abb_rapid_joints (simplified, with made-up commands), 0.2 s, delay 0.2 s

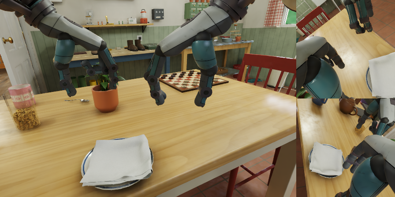R joints 60 50 -79 133 -144 60 -144, 441 -20 170, 1 0 -100, 64 77 1, 60, tips 21 18 154, 30 98 155, 6 98 155. L joints 69 51 -73 101 99 -60 -54, 593 136 178, 1 -1 -100, 6 100 -1, 51, tips 21 -11 153, 22 -109 154, 9 -54 93. Torso joints 555. Camera 171 171 302, 85 -37 -38, -42 -91 -4
T_ROB_R: MoveAbsJ [60.0,49.7,-79.5,133.1,-143.8,60.3,-144.4], v10, fine, tool0;
T_ROB_R: g_MoveTo 60.2;
T_ROB_R: Set_thumb [21.2,17.7,153.6];
T_ROB_R: Set_index [30.1,98.2,154.8];
T_ROB_R: Set_middle [5.6,98.4,154.5];
T_ROB_L: MoveAbsJ [68.6,50.6,-73.2,101.3,98.6,-60.4,-53.8], v10, fine, tool0;
T_ROB_L: g_MoveTo 50.6;
T_ROB_L: Set_thumb [21.4,-10.8,152.7];
T_ROB_L: Set_index [21.6,-109.3,154.3];
T_ROB_L: Set_middle [8.7,-54.2,92.9];
Set_torso [554.5];

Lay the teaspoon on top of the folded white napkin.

T_ROB_R: MoveAbsJ [60.9,54.6,-77.1,132.7,-141.0,59.3,-143.1], v150, fine, tool0;
T_ROB_R: g_MoveTo 60.3;
T_ROB_R: Set_thumb [21.2,17.9,153.7];
T_ROB_R: Set_index [30.2,98.4,154.6];
T_ROB_R: Set_middle [5.6,99.0,154.4];
T_ROB_L: MoveAbsJ [70.7,51.4,-71.6,94.0,99.8,-59.6,-51.6], v300, fine, tool0;
T_ROB_L: g_MoveTo 29.3;
T_ROB_L: Set_thumb [24.5,-25.5,133.1];
T_ROB_L: Set_index [24.7,-92.8,135.3];
T_ROB_L: Set_middle [8.8,-53.8,93.5];
